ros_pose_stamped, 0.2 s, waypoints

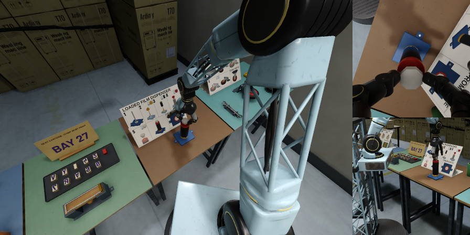R 554 248 1004, 0 0 -100, 39 92 0, 35, tips 0 -30 175, 30 102 173, 0 29 178, -30 100 174. Camera 14 216 1709, 61 10 -79, 16 -99 0
pose: {position: {x: 0.5536, y: 0.2481, z: 1.0039}, orientation: {x: 0.197, y: 0.980, z: 0.002, w: 0.000}}
gripper: {position: 0.0354}
thumb: {thumb_x: 0.0000, thumb_y: -0.0301, thumb_z: 0.1755}
index: {index_x: 0.0303, index_y: 0.1024, index_z: 0.1731}
middle: {middle_x: 0.0000, middle_y: 0.0286, middle_z: 0.1776}
ring: {ring_x: -0.0303, ring_y: 0.1003, ring_z: 0.1739}

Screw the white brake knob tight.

pose: {position: {x: 0.5547, y: 0.2485, z: 1.0043}, orientation: {x: 0.407, y: 0.913, z: 0.002, w: 0.001}}
gripper: {position: 0.0209}
thumb: {thumb_x: 0.0000, thumb_y: -0.0096, thumb_z: 0.1684}
index: {index_x: 0.0303, index_y: 0.0980, index_z: 0.1750}
middle: {middle_x: 0.0000, middle_y: -0.0026, middle_z: 0.1653}
ring: {ring_x: -0.0303, ring_y: 0.0959, ring_z: 0.1757}
